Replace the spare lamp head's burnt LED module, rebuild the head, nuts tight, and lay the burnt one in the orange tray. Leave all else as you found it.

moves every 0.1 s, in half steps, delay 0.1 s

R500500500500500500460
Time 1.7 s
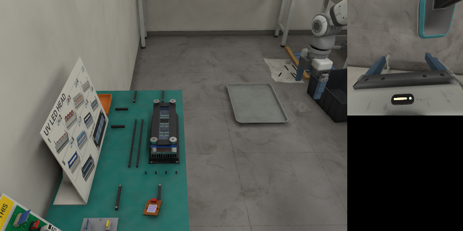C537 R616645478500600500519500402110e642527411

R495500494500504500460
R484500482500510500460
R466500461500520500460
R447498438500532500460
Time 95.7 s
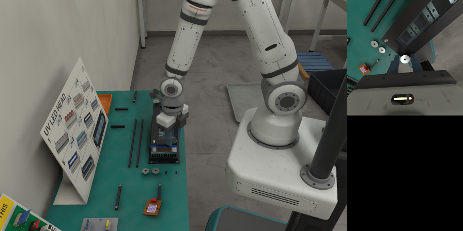C537 R498676446500600500572500570032e532531443

R500500500500622500500
R500500500502622499500
R500500500502622499500
R500500500500624500500
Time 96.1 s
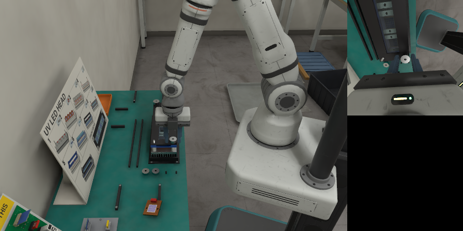C537 R498676446500600500600500500032e532531443

R501500502500624500500
R501500502500622500500
R500500500501622502500
R502500499501622502500
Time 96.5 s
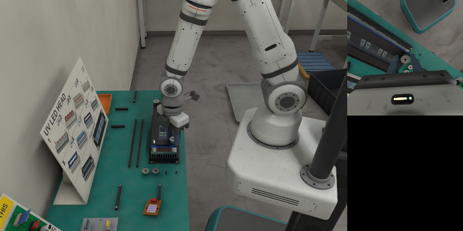C537 R498676446500600500553500415032e532531443

R502498499500622500500
R500498500500624500500
R500500500500624500500
R500500500500622500500
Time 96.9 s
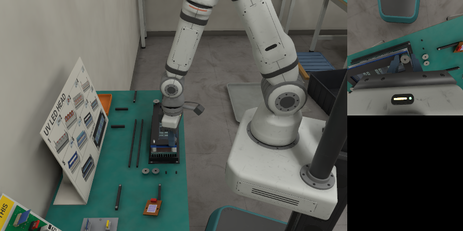C537 R498676446500600500466500406032e532531443

R500500500500622500500
R500500500500622500500
R500500500500622500500
R500500500501624502500
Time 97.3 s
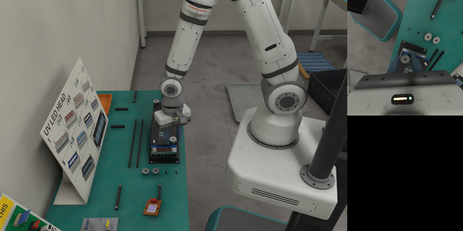C537 R498676446500600500405500467032e532531443

R500500500501624502500
R500498500500620500500
R500498500500606500500
R500500500500586500500
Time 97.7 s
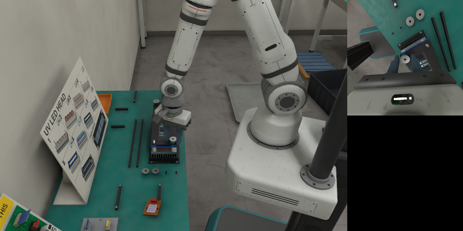C537 R498676446500600500415500553032e532531443

R500500500500550500500
R500500500
hold
hold
